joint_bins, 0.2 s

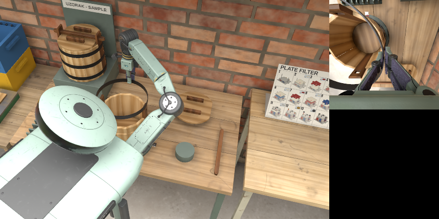R joints 23 118 -72 87 -59 108 -34, 647 227 320, -4 0 -100, 95 31 -4, 3. Torso joints 618. Base. Camera -245 -530 1423, 56 35 -75, 55 -83 3

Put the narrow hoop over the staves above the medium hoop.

127 126 125 132 126 126 128 0 128 128 128 128
